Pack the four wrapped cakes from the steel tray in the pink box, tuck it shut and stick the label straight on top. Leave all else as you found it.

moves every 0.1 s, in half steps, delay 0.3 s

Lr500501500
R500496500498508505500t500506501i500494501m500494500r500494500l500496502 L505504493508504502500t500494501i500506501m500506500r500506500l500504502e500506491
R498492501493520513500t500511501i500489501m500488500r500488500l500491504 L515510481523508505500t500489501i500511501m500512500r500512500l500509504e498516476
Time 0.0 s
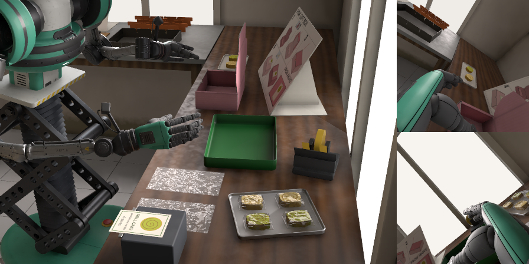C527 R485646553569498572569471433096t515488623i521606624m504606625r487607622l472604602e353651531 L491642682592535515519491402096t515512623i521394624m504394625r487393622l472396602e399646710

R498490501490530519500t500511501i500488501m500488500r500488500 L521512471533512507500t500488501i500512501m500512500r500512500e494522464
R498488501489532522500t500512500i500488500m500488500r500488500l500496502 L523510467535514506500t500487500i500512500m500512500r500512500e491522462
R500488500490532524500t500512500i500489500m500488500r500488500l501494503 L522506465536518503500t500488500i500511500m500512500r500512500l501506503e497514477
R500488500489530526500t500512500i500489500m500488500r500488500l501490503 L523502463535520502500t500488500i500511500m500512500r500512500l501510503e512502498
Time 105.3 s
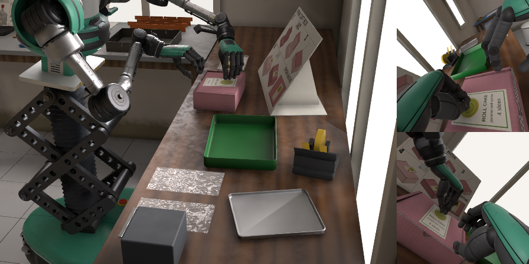C527 R489649648557581486580442489030t515524624i521569625m504569625r488570621l472572609e426649580 L516657664498593463476535590000t515457624i521448626m504450625r488449621l473447609e455602758

R459472408492502477500 L500508500
R474482439494500485500 L490494503
L478480505
L461482512
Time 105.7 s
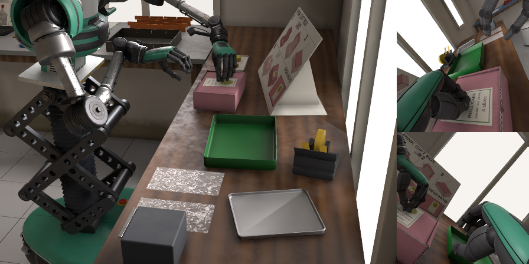C527 R482643631568571483571430490030t515524625i521569625m504569625r488570621l472572609e415647560 L515659665498593463476536590000t515456623i521448626m504450625r488449621l473447609e453602759

L449498514
L462518509
L483524502
R501500497 L500518500
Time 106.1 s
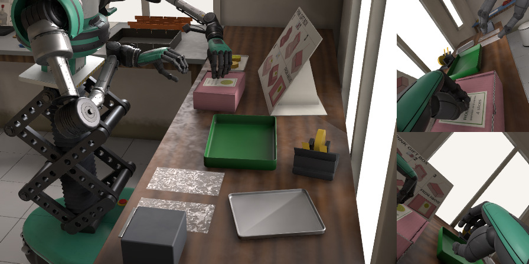C527 R481642629570570483569428491030t515524625i521569625m504569625r488570621l472572609e413645557 L508657667498593463476535590000t514457624i521448626m504450625r488449621l473447609e449599763

hold
hold
hold
L505472513500504500500t501497499i500504498m500499500r500498500l499499500
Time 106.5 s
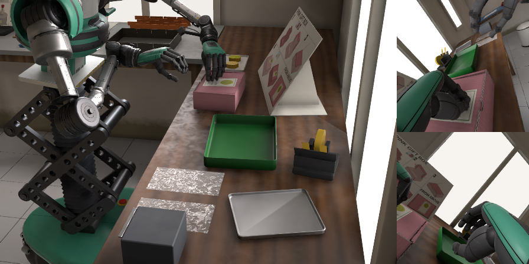C527 R481642628570569482569428491030t515524625i521569625m504569625r488570621l472572609e413645557 L506660667498593463476535590000t515456623i521448626m504450625r488449621l473447609e448600763

L509438529500508500500t500506500i500496500m500492501r500491501l499492500
L519426556498516501500t501515501i500486500m500485502r500486500l500489500
L521438577499526503500t500518501i500484500m500483501r500484500l500487500
L526448590501530502500i500487500
L529450591500530500500t500507500i500494499l500492500
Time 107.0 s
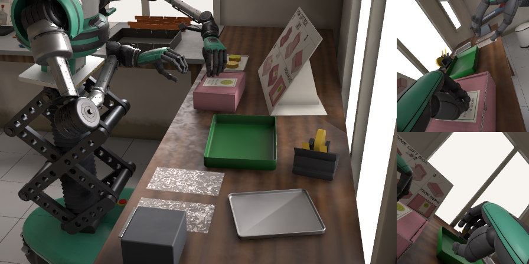C527 R481642628570570482569428491030t515524625i521569625m504569625r488570621l472572609e413645557 L507652671496593463479535591000t515459623i521446626m504445625r487444622l472443610e446597765

L529450591500530500500
R500500500 L526452586500528500500
L514468556501520502500m500500499
L505488522
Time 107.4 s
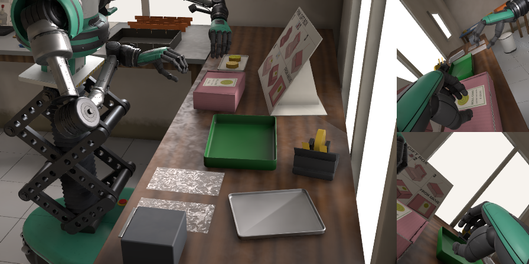C527 R481642628570569482569428491030t515524625i521569625m504569625r488570621l472572609e413645557 L512642689489593464498536593029t515475624i521431625m504431626r487431622l472430610e447595765

hold
L500500500
hold
hold
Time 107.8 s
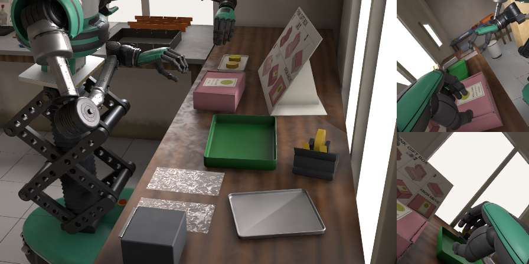C527 R481642628570570482569428491030t515524625i521569625m504569625r488570621l472572609e413645557 L514636698485593466508536593030t515476624i521431625m504431625r487430622l472428610e449595763

hold
hold
hold
hold
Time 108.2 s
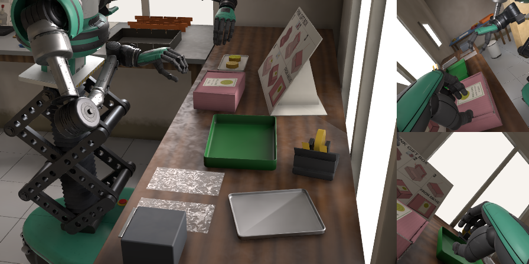C527 R481642628570570482569428491030t515524625i521569625m504569625r488570621l472572609e413645557 L514636698485593466508535593030t515476624i521431625m504431625r487430622l472428610e449595763

hold
hold
hold
hold
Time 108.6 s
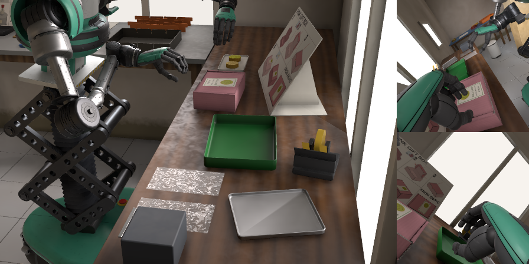C527 R481642628570570482569428491030t515524625i521569625m504569625r488570621l472572609e413645557 L514636698485593466508535593030t515476624i521431625m504431625r487430622l472428610e449595763

done
